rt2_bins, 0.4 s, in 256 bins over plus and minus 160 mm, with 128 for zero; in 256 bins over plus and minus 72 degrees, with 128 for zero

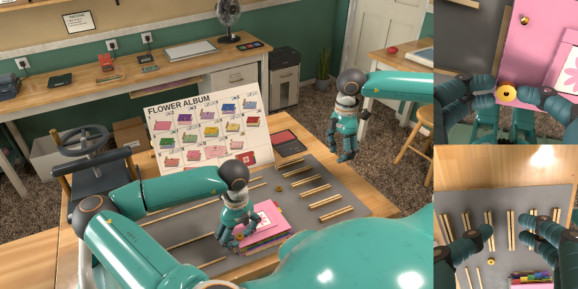R 430 -292 1029, 1 1 -100, -100 1 -1, 30, tips 0 -24 145, 12 23 146, -12 23 147. L 337 83 935, 1 -1 -100, 18 -98 1, 21, tips 0 20 130, 12 -18 131, -12 -18 131. Base. Camera -157 262 1638, 78 -23 -59, -35 -93 -10

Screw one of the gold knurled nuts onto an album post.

0 128 128 128 128 128 128 195 128 128 128 128 128 128 128 128 128 128 128 128 128 129 213 213 128 128 128 128 128 128 128 128 128 128 128 128
